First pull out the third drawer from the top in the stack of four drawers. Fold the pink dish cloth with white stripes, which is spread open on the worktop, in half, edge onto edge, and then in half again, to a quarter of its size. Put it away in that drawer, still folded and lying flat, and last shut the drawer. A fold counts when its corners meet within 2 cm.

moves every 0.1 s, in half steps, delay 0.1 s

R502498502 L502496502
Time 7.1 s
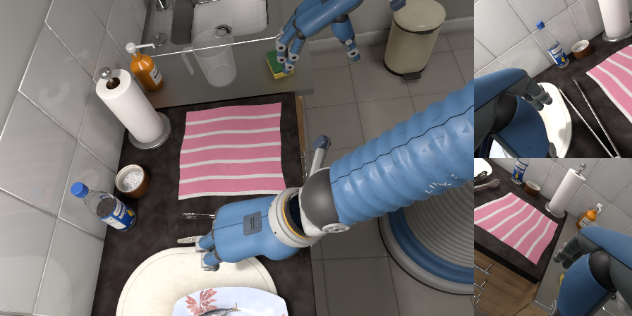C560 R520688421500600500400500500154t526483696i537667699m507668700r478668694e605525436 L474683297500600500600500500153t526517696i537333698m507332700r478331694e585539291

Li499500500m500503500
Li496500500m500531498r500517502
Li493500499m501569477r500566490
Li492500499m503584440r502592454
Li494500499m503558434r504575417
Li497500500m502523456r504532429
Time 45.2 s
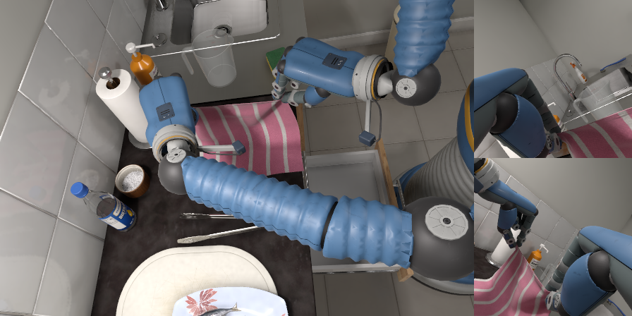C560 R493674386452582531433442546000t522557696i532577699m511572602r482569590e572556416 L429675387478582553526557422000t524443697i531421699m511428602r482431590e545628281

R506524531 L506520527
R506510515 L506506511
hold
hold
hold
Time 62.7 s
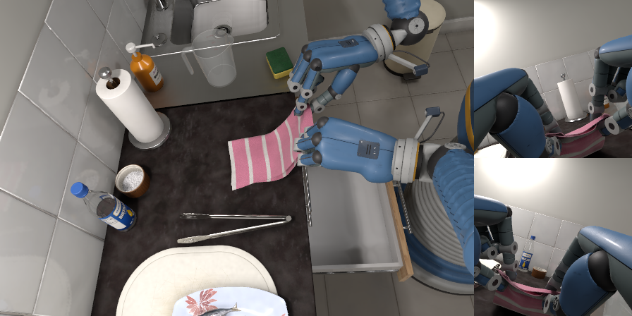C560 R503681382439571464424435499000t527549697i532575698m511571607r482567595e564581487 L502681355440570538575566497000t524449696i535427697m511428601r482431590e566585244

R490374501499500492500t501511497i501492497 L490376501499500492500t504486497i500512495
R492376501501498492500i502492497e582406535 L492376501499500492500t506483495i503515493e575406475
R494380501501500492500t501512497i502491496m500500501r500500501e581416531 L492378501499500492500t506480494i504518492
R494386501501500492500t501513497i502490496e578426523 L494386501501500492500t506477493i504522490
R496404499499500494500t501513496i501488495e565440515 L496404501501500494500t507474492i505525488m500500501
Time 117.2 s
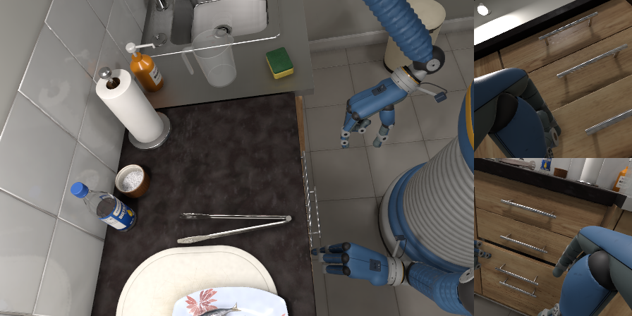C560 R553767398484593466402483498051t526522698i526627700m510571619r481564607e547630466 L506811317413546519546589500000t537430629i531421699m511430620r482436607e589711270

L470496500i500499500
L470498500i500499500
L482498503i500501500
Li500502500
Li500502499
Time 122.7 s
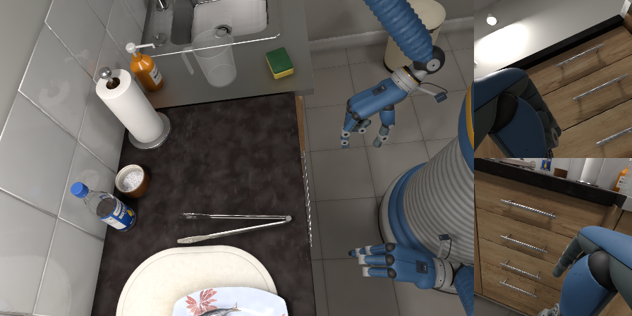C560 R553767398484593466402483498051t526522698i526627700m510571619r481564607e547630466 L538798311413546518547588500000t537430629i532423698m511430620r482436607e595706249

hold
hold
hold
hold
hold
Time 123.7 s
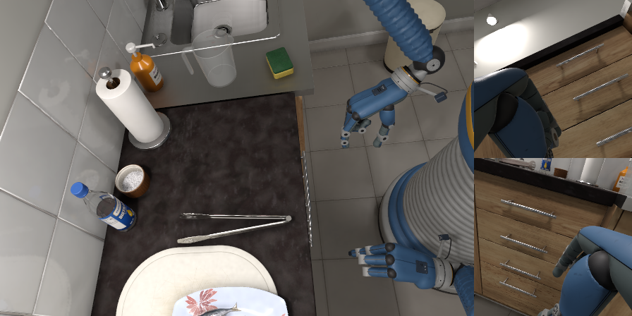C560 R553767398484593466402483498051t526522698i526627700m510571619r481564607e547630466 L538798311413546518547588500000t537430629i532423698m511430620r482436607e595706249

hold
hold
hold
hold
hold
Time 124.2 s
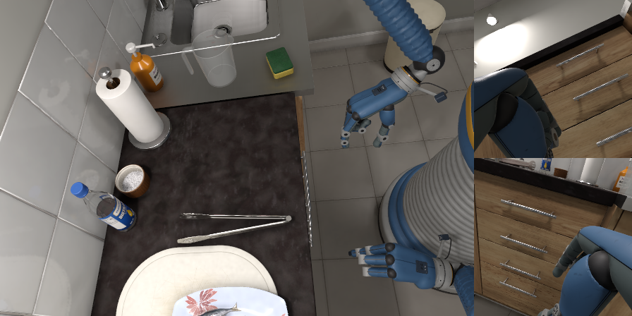C560 R553767398484593466402483498051t526522698i526627700m510571619r481564607e547630466 L538798311413546518547588500000t537430629i532423698m511430620r482436607e595706249

hold
Lt500499501i500497501
Lt499499518i499482504m499499511r500501504
Lt495521554i497452507m498484546r499501529
Lt491563566i502433503m496441572r497467573
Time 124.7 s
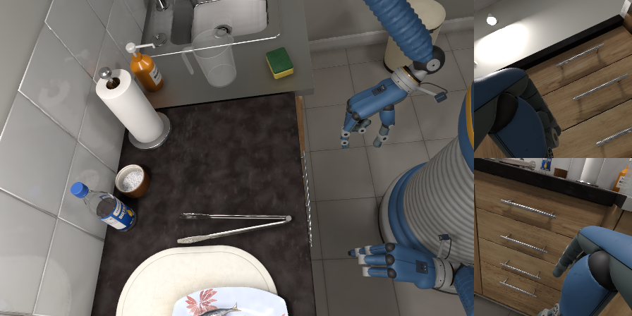C560 R553767398484593466402483498051t526522698i526627700m510571619r481564607e547630466 L538798311413546518547588500000t536429642i531413701m510430629r482437611e595706249

Lt492580543i505431495m498409560r496412578
Lt496559512i504465495m499423527r498410548
Lt498529497i504480495m500461504r500442510
Lt499511497m500488499r500478498
Lm500497500r500485498
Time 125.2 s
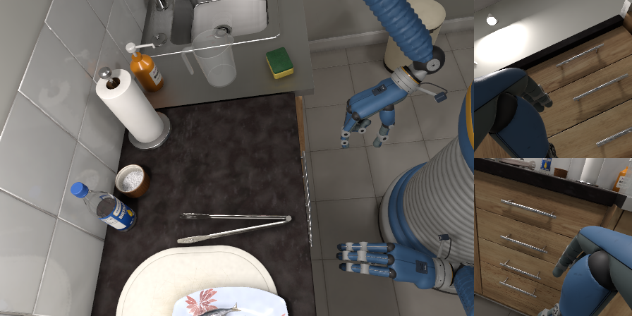C560 R553767398484593466402483498051t526522698i526627700m510571619r481564607e547630466 L538798311413546518547588500153t527514697i536335699m507334700r478344695e595706249

hold
Lt500501500
hold
hold
hold
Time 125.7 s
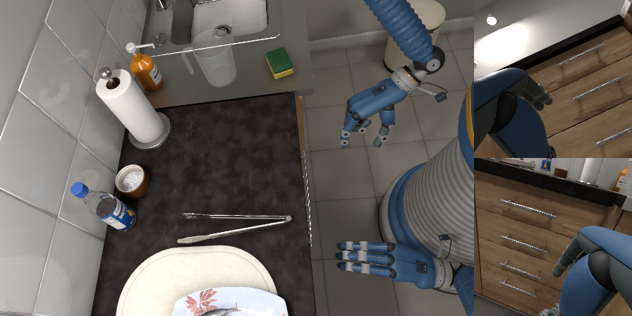C560 R553767398484593466402483498051t526522698i526627700m510571619r481564607e547630466 L538798311413546518547588500153t526518696i537333698m507332700r478332693e595706249

hold
hold
hold
hold
hold
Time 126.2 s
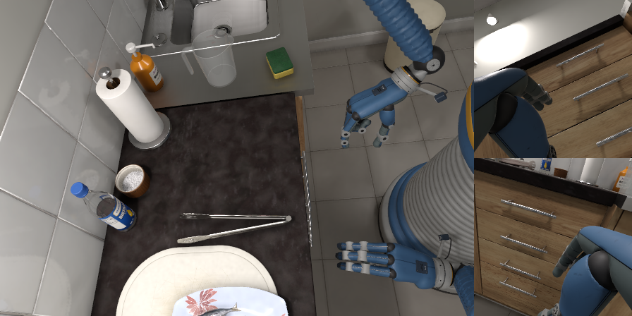C560 R553767398484593466402483498051t526522698i526627700m510571619r481564607e547630466 L538798311413546518547588500153t526518696i537333698m507332700r478331693e595706249

hold
hold
hold
hold
hold
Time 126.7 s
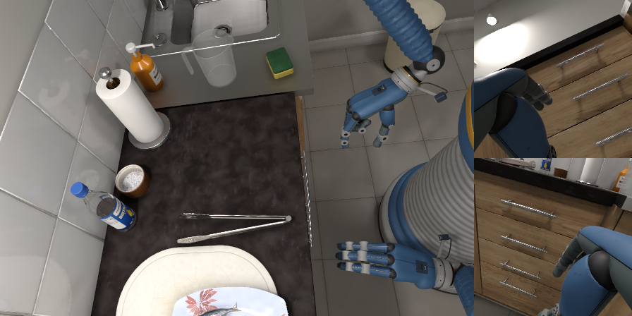C560 R553767398484593466402483498051t526522698i526627700m510571619r481564607e547630466 L538798311413546518547588500153t526518696i537333698m507332700r478331693e595706249

hold
hold
hold
hold
hold
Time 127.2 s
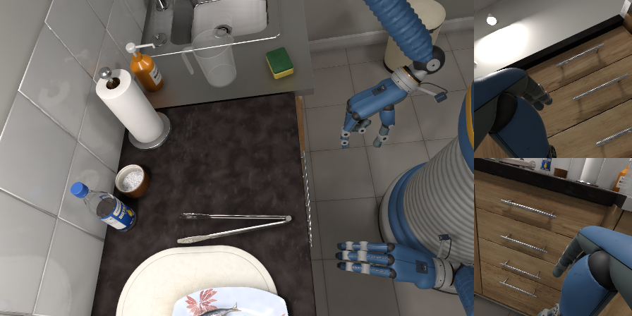C560 R553767398484593466402483498051t526522698i526627700m510571619r481564607e547630466 L538798311413546518547588500153t526518696i537333698m507332700r478331693e595706249

done
